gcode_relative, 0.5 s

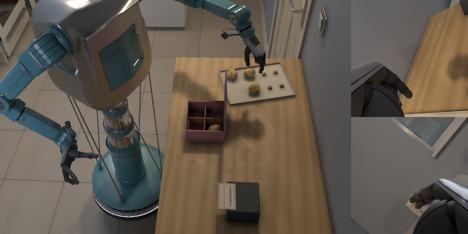R 223 -376 137, 98 12 15, 11 -99 8, 96, tips 15 -12 123, 21 106 124, 4 106 125. L 497 366 169, 6 -3 -100, -97 23 -6, 33, tips 15 -14 125, 15 -79 126, 6 -43 74. Base. Camera 987 -801 1309, -41 51 -76, 82 57 -5

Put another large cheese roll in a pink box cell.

T2 G91 G1 X5.2 Y24.6 Z-83.8 A1.3 B2.9 C-1.5 S32.8
